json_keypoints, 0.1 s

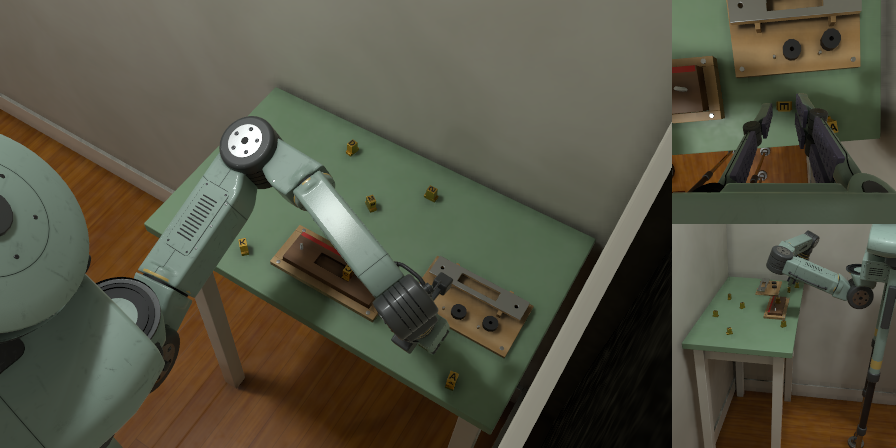R 595 -291 63, 35 3 -93, 8 -100 0, 30. Base. Camera 104 -564 1195, 40 39 -83, 68 -73 -2
{"arm": {"points": [552.8, -294.5, 175.4, 593.3, -266.0, 63.3, 597.3, -315.3, 63.1]}, "base": [0.0, 0.0, 0.000]}

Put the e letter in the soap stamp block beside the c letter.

{"arm": {"points": [553.5, -295.0, 171.0, 593.8, -266.3, 58.9, 598.0, -315.7, 58.7]}}
